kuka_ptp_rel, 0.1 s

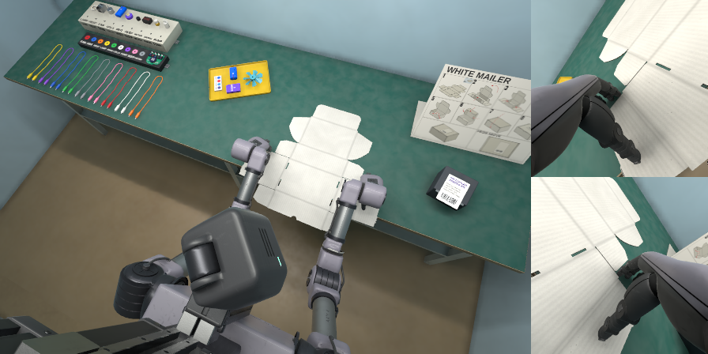R joints 29 -8 81 -8 -79 -14, 615 -223 22, -9 -16 -98, 97 20 -12, 96, tips 15 -12 123, 25 99 126, 5 106 125, -16 106 122, -40 102 103. L joints 29 -8 80 -8 -79 -14, 615 226 21, -9 17 -98, -97 20 13, 96, tips 15 12 123, 26 -105 124, 5 -108 125, -16 -106 122, -40 -102 103. Torso joints 470. Base. Camera 171 -110 1109, 31 24 -92, 39 -91 -10

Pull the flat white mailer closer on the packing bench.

R: PTP_REL {A1 -0.14, A2 -0.07, A3 0.14, A4 -0.05, A5 -0.04, A6 0.00}
L: PTP_REL {A1 -0.13, A2 0.04, A3 0.17, A4 0.03, A5 -0.08, A6 -0.04}
L: SET_index({index_x -0.1, index_y 1.0, index_z 0.6})
SET_base({forward 0.5, left -0.5, turn_left 0.03})
